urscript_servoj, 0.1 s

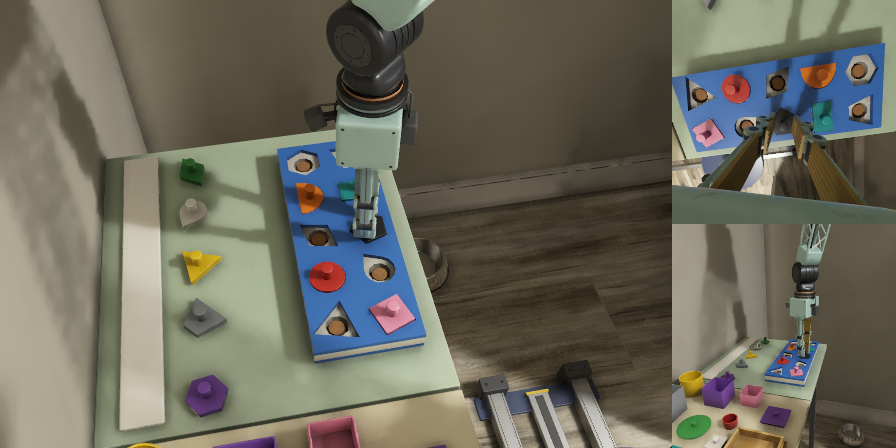R joints 48 38 118 0 24 -31, 476 -493 849, 0 0 -100, -29 -96 0, 34. Torso joints 92. Camera 639 133 1644, -11 -61 -79, -98 19 0
servoj([0.8358, 0.6698, 2.0659, 0.0022, 0.4103, -0.5459])
rq_move(206)
set_torso([0.092])

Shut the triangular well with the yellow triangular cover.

servoj([0.8319, 0.6536, 2.0577, 0.0020, 0.4343, -0.5418])
